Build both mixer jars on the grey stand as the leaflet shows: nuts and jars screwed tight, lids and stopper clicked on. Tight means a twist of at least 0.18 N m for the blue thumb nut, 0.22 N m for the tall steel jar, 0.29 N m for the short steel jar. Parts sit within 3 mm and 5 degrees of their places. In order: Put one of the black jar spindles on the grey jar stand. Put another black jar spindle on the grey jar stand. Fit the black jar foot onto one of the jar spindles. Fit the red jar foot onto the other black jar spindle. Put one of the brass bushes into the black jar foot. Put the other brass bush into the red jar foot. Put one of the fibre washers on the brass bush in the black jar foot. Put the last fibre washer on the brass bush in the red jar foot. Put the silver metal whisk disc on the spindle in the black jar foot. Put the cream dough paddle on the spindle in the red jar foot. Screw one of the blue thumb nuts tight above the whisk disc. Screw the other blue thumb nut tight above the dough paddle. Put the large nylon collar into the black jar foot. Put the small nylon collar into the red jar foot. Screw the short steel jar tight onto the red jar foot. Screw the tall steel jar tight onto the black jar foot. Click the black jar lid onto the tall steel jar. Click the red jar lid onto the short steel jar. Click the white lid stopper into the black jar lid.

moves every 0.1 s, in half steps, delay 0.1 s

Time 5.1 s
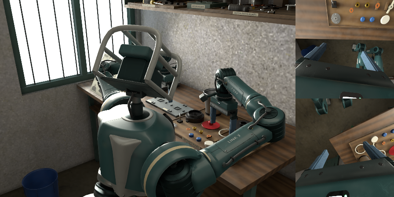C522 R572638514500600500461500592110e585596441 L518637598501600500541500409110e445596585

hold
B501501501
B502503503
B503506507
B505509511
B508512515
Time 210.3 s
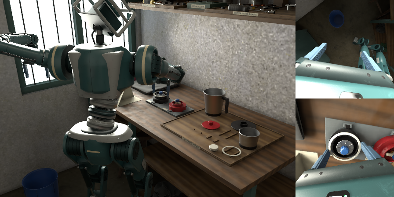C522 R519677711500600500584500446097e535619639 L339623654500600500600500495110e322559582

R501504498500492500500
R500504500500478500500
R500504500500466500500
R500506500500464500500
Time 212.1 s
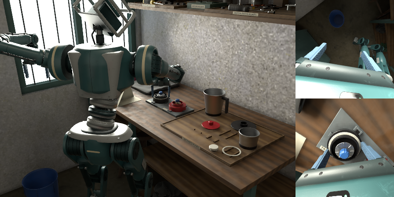C522 R519681711501600499600499498097e535619639 L339623654500600500600500495110e322559582

hold
hold
hold
hold
R502488501
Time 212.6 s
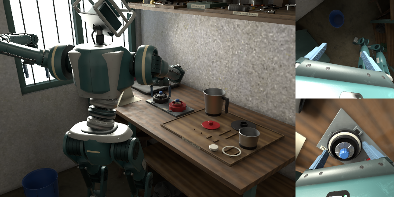C522 R519681711501600499600499498107e535619639 L339623654500600500600500495110e322559582

R503472497500500500488
R508454481500508500500
R519444459500518500500
R532450433500522500500
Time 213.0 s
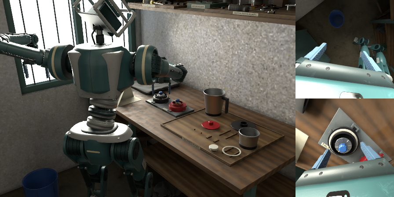C522 R521672707501600500600499491095e542617636 L339623654500600500600500495110e322559582

R539462416500524500500
R544472407500526500500e573514423
R545480402497526500500
R545490402497526500500
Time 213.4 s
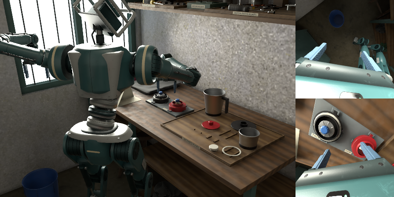C522 R530666688501600500596499473095e558619619 L339623654500600500600500495110e322559582

R545496402497524500500
R545500402499524502500
R545504402499526502500
R545506402497526500500
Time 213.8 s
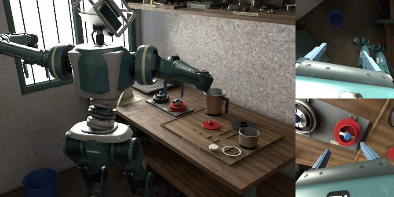C522 R539665667501600500590499456095e570617599 L339623654500600500600500495110e322559582

R545508402497526500500
R545510402500526500500
R544510404500524500500
R544510404497524500500
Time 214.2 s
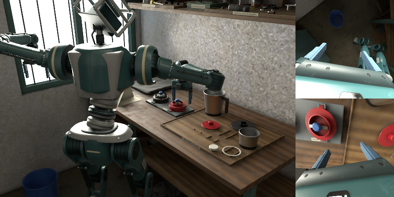C522 R549667646501600500580499439095e577607577 L339623654500600500600500495110e322559582

R544512404497526500500
R544512404499526502500
R544510404500524500500
R544510404500524500500
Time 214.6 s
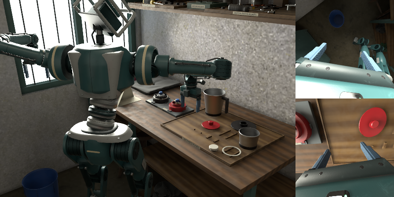C522 R559669625501600500567499426095e578585559 L339623654500600500600500495110e322559582

R544512404500526500500e473402451
R546510405500526500500e469418456
R546510405500526500500e467428465
R544510407500524500500
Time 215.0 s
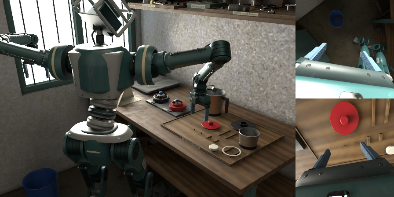C522 R569671604501600500551499414095e571565550 L339623654500600500600500495110e322559582

R544512407499524502500
R546510405498526499500
R544510404498526499500
R544510404500524500500
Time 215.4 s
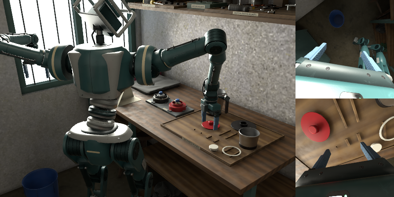C522 R578673583501600499534499406095e565555545 L339623654500600500600500495110e322559582

R546512405500524500500
R546512405500526500500
R547510406500524500500e482510462
R545514409498524499500e485518459
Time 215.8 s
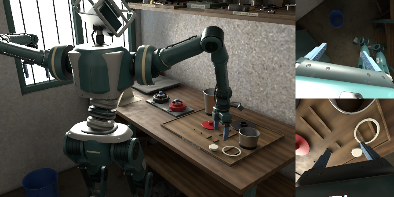C522 R588676562501600500516500401095e561555539 L339623654500600500600500495110e322559582

R538518417498522499500
R529528438500518500500
R518534463500514500500
R509522486
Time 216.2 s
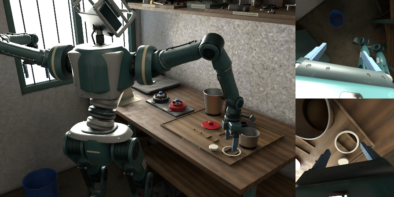C522 R594681549501600500502500400095e561561534 L339623654500600500600500495110e322559582

R503506497
R500500500
hold
R500502500
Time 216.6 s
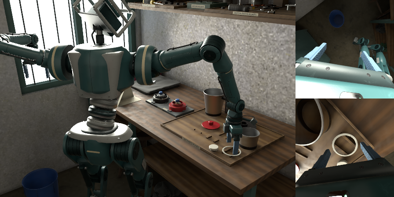C522 R595682548501600499502499400095e562561534 L339623654500600500600500495110e322559582

R500510500
R498518499
R500520500
R500516500
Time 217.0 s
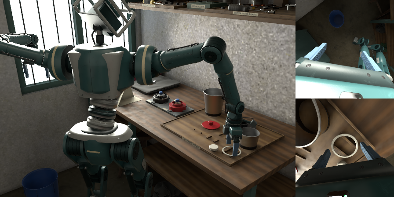C522 R594685548501600499502499400095e563563535 L339623654500600500600500495110e322559582

R500510500
R500506500
R500502500
hold
